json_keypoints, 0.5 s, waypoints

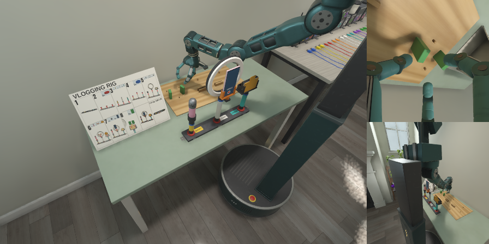R 602 159 111, 6 46 -88, 12 88 47, 56, tips 0 -36 153, 32 18 153, -32 18 153. Base. Camera -80 867 846, 46 -47 -76, -72 -70 0
{"arm": {"points": [594.7, 103.2, 217.2, 597.4, 125.5, 93.3, 606.4, 192.4, 129.1], "thumb": [0.0, -36.3, 153.0], "index": [31.6, 18.2, 152.8], "middle": [-31.8, 18.4, 152.8]}, "base": [0.0, 0.0, 0.000]}

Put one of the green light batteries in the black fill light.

{"arm": {"points": [595.5, 104.1, 204.7, 598.2, 126.5, 80.8, 607.1, 193.3, 116.5], "index": [31.3, 18.5, 152.9], "middle": [-31.9, 18.3, 152.9]}}
